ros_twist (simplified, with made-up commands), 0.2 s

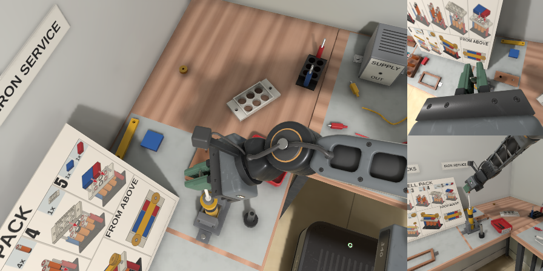R 591 0 272, 76 32 -57, 38 -92 0, 10. Camera 480 141 828, 21 -36 -91, -94 -34 -8

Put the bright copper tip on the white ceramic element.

twist: {linear: {x: -0.016, y: 0.017, z: -0.035}, angular: {x: 0.00, y: 0.00, z: 0.00}}
gripper: {position: 0.000}
